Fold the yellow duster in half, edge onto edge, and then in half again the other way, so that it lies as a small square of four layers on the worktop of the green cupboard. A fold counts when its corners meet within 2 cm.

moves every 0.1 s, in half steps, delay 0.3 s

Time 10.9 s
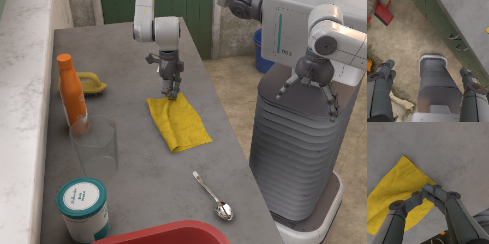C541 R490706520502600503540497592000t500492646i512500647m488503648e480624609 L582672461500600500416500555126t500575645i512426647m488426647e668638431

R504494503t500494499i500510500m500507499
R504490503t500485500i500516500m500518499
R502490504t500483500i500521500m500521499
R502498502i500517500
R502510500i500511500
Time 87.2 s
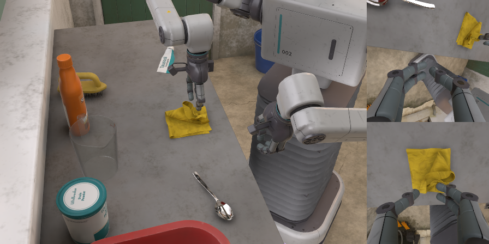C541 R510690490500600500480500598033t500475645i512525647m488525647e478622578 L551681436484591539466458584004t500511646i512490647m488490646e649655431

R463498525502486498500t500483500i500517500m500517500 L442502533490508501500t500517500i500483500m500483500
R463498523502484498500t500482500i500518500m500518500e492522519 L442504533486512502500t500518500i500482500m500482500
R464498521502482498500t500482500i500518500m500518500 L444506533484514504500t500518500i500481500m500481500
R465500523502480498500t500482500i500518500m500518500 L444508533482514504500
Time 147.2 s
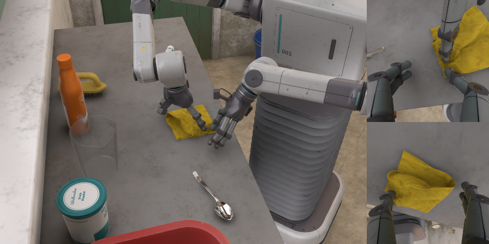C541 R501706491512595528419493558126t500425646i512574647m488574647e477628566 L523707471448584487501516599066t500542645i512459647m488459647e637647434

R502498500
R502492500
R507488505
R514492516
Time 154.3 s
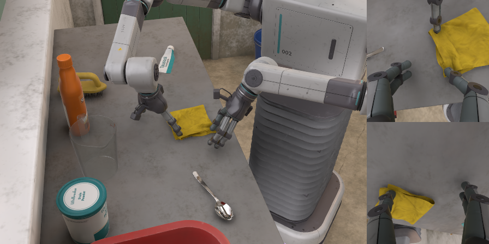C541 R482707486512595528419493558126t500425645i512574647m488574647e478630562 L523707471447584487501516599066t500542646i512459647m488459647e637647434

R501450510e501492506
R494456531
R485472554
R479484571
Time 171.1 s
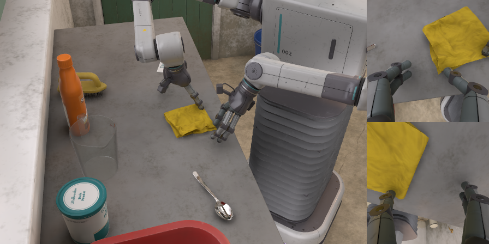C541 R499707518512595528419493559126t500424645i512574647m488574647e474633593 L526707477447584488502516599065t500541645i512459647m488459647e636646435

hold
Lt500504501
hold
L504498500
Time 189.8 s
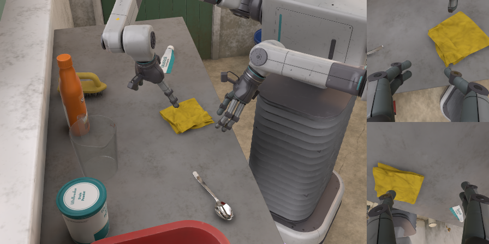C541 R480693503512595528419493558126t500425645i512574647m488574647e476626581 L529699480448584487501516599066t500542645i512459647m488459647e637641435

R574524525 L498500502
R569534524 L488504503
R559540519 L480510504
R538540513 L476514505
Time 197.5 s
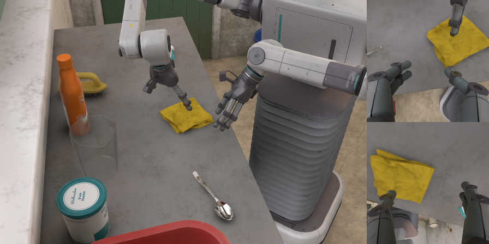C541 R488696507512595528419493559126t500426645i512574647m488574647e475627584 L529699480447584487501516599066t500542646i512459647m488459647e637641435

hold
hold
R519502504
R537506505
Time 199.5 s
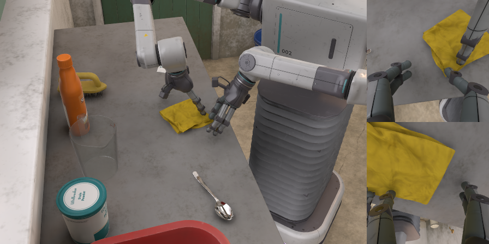C541 R500707510512595528419493558126t500425645i512574647m488574647e474630584 L524706483447584487501516599066t500542646i512459647m488459647e631644437

Rt500501500 L502502504
L499500508
L497498508
L497498508
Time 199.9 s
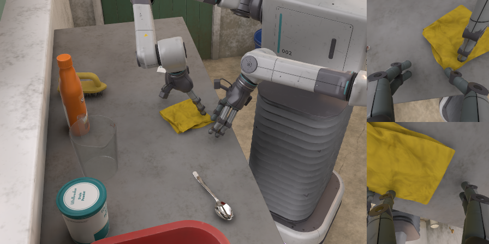C541 R500707510512595528419493558126t500425645i512574647m488574647e474630584 L524707483447584487501516599066t500542645i512459647m488459647e631645437

L497498508
L499498508t500501500
hold
Rt500501501
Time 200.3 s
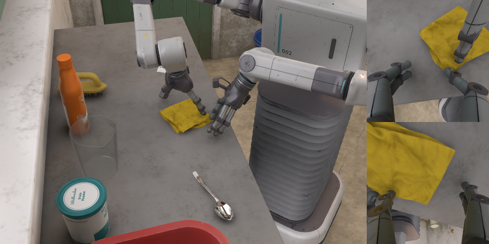C541 R500707510512595528419493558126t500425645i512574647m488574647e474630584 L523707484448584487501516599065t500541645i512459647m488459647e630645438

Lt500502500
hold
L502496500
L502490500
L504484500
R502494502 L506474499
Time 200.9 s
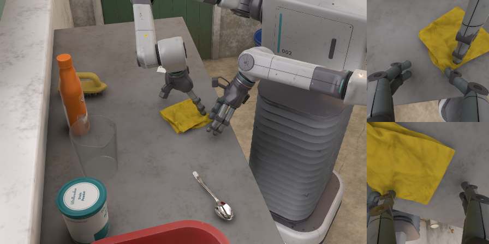C541 R500707510512595528419493558126t500425646i512574647m488574647e474630584 L523707485448584487502516599066t500542645i512459647m488459647e629645438

R502488502 L512466497t500499500
R498476502t500502500 L521464487
R492464503t500501500 L528470478
R474456501t500499500 L529478476
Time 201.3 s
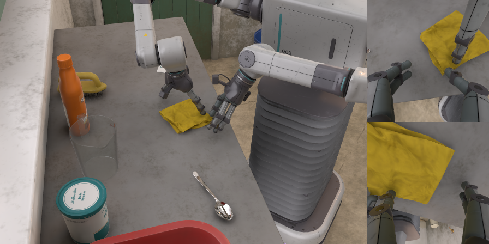C541 R500707510512595528419493558126t500425646i512574647m488574647e474630584 L524703484448584487501516599067t500543645i512459647m488459647e630643438

R456454501 L528486478
R444460501e499504508 L517494488
R444472503
R464484502
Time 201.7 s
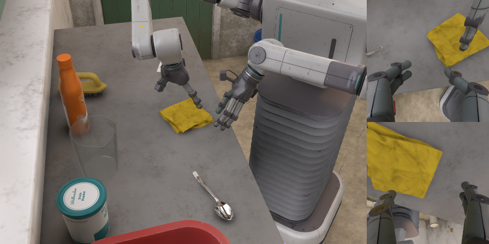C541 R494698511512595528419493559126t500425646i512574647m488574647e475628587 L529698480447584487501516599066t500542645i512459647m488459647e638641435

R488490501
hold
hold
hold
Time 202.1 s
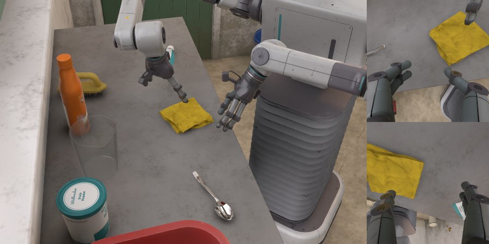C541 R486695511512595528419493559126t500425646i512574647m488574647e475629589 L530698479448584487502516599066t500542645i512459647m488459647e638641435

hold
hold
L500498500
hold
hold
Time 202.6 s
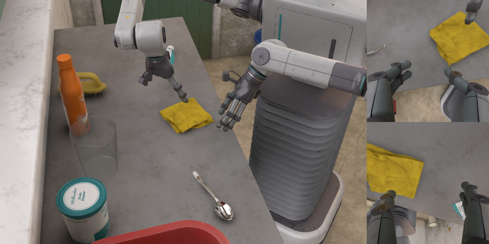C541 R486695511512595528419493558126t500425646i512574647m488574647e475629588 L530698479448584487501516599066t500542645i512459647m488459647e638641435

L504498501
hold
R516500500 L498498500
R536508500 L490498501
R552518498 L482502502
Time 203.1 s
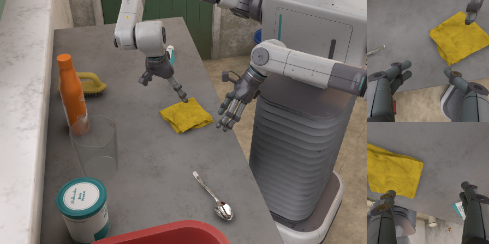C541 R486695511512595528419493558126t500425646i512574647m488574647e475629588 L530698479448584487501516599066t500542645i512459647m488459647e638642435

R560530499 L476506505
R554538499 L474510505
R536542500 L479514509
R518534500 L485518508e479504509
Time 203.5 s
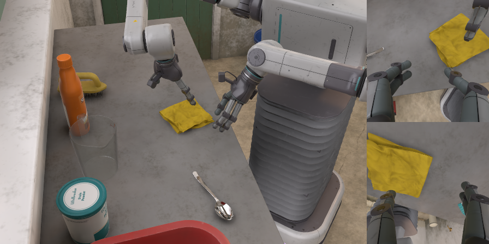C541 R495699510511595528419493558126t500425646i512574647m488574647e475628586 L526699479448584487501516599066t500542645i512459647m488459647e635642436

R508522501 L491522507
R504510501 L497522504
L502520504
L502514504
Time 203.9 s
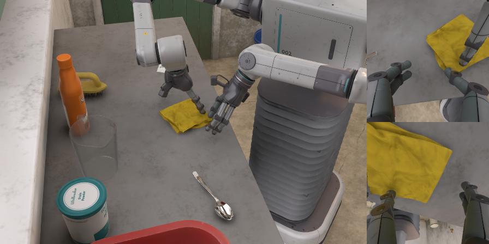C541 R500707510512595528419493558126t500425646i512574647m488574647e475629584 L521704481448584487501516599066t500542645i512459647m488459647e630643437

L501506506
Rt500501500 L499502508
Rt500501499 L497500508
L497500508t500502501
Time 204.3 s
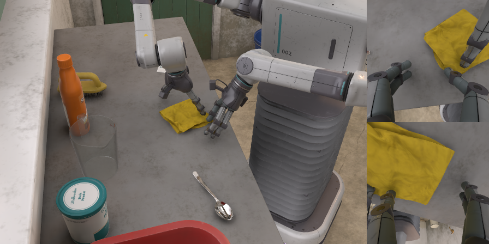C541 R500707510512595528419493558126t500425646i512574647m488574647e474630584 L521707481447584487501516599065t500541645i512459647m488459647e629645437

L497500508t500503501
L497500506
Lt500504501
Lt500505500
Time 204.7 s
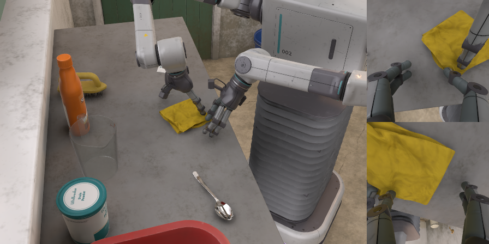C541 R500707510512595528419493558126t500425645i512574647m488574647e474630584 L520707483447584487502516599063t500540645i512459647m488459647e628645438

hold
Rt500499501 Lt500505500
L502498502t500505500
L502490502t500506500
R502494502 L506480499
R500488502 L510466497
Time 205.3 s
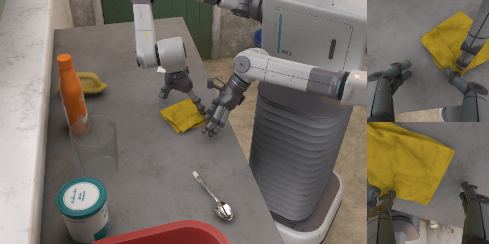C541 R500707510512595528419493558126t500425646i512574647m488574647e474630584 L520707483447584487501516599065t500541645i512459647m488459647e627645438

R498478502 L521462491t500498500
R495466505 L535466488t500496500
R480458504e501500506 L542474485
R464456502 L542486485
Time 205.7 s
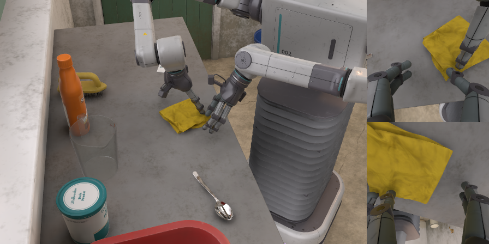C541 R499705511512595528419493558126t500425646i512574647m488574647e475629585 L521702482448584487501516599070t500546645i512459647m488459647e630642438

R452462500 L533494488
R445468499 L517496494
R458480501
R482490502
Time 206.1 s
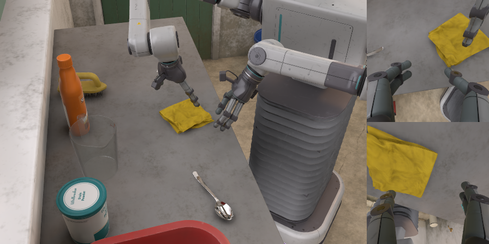C541 R492697511512595528419493559126t500425646i512574647m488574647e475629588 L529698479447584487501516599066t500542645i512459647m488459647e638641435

R498496500
hold
hold
hold
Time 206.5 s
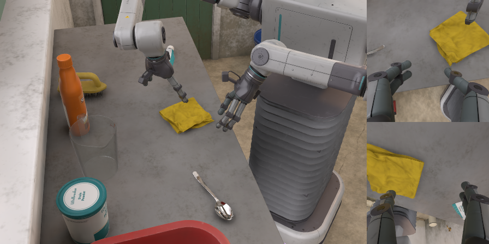C541 R486695511512595528419493559126t500425646i512574647m488574647e475628588 L530698479448584487502516599066t500542645i512459647m488459647e638641435

R503480506 L501478496t500503500i500497500m500497500
R503460510 L501456490t500508500i500491500m500491500
R504446518 L501444480t500513500i500486500m500486500
R503442528 L502440471t500513500i500487500m500487500
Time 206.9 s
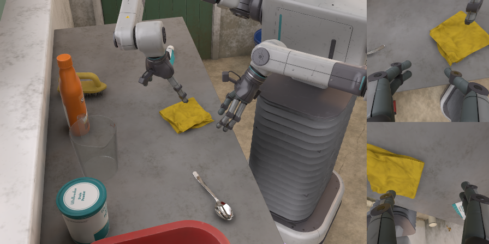C541 R486694511512595528419493558126t500425646i512574647m488574647e475628588 L530698479448584487502516599066t500542645i512459647m488459647e638641435

R504444534 L502444466t500509500m500491500
R504446536e501504526 L501444462
R504456532 L502454464i500498500
R501466526 L500462470
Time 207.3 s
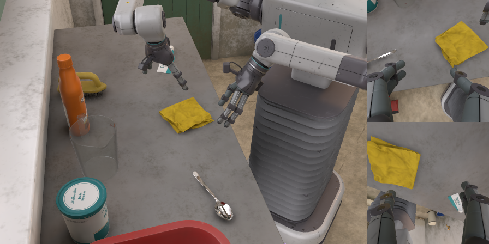C541 R486682516511595528419493559126t500425646i512574647m488574647e476626595 L529685473447584487501516599095t500557646i512444647m488444647e642637434

R502478516e505490507 L502478484
hold
hold
L502498500
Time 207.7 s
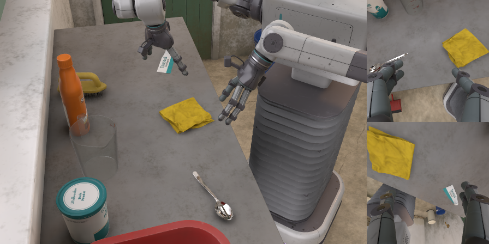C541 R486675522512595528419493559126t500425646i512574647m488574647e477626600 L529678467448584487502516599098t500558646i512443647m488443647e644635434

hold
hold
hold
hold
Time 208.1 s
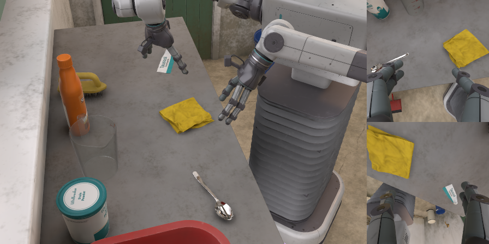C541 R486675522512595528419493558126t500425646i512574647m488574647e477626600 L529678466448584487501516599099t500558646i512443647m488443647e644635434

hold
hold
hold
hold
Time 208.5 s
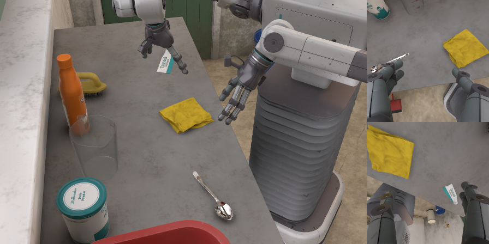C541 R486675522512595528419493558126t500425646i512574647m488574647e477626599 L529678467448584487501516599099t500558646i512443647m488443647e644635434

hold
hold
hold
hold
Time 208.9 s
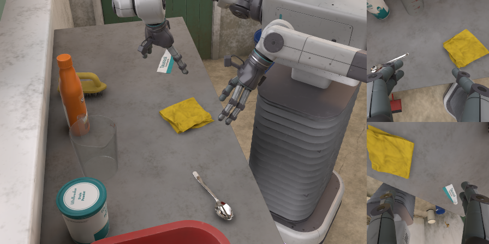C541 R486675522512595528419493558126t500425646i512574647m488574647e477626599 L529678467448584487501516599099t500558646i512443647m488443647e644635434

done
